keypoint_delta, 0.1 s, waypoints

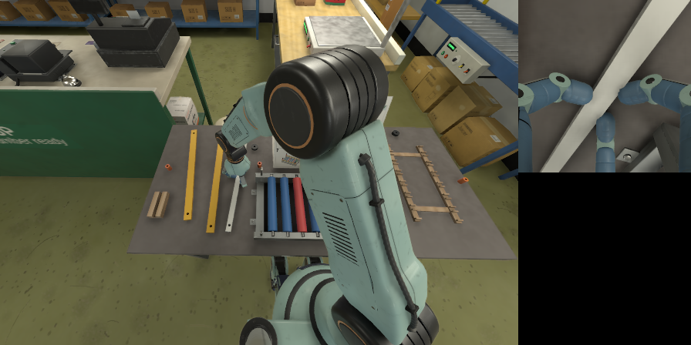R -82 643 345, 0 100 0, 99 0 -11, 26, tips 0 -20 133, 18 11 134, -18 11 134. Base. Head 1 60. Camera 645, 0 87 50, 100 0 0

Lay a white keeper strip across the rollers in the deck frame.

R500500500516501498484501502t500498498i498498497m502498497 B499501500 E499500
